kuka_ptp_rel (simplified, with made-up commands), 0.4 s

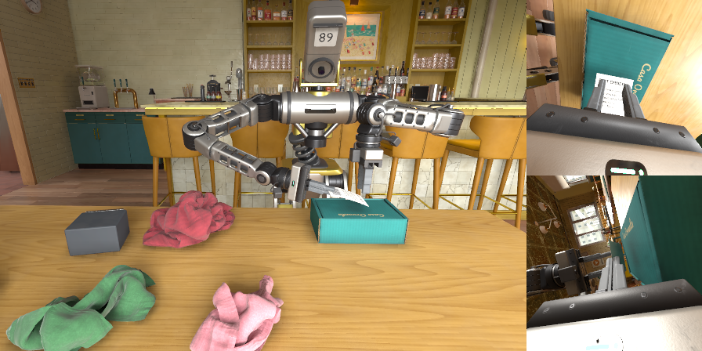R joints 65 54 -100 117 -101 -13 -107, 420 -19 125, 41 90 -13, -5 -12 -99, 0. L joints 83 28 -81 102 85 -97 -18, 424 77 136, 0 0 -100, 100 -1 0, 30. Torso joints 327. Base. Camera 1204 -210 402, -96 0 -28, 0 100 0

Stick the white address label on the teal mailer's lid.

R: PTP_REL {A1 0.51, A2 -0.51, A3 -3.96, A4 -2.72, A5 -6.14, A6 -3.84, A7 5.18}
L: PTP_REL {A1 -3.51, A2 -1.56, A3 -2.26, A4 -1.46, A5 -3.96, A6 3.19, A7 0.07}
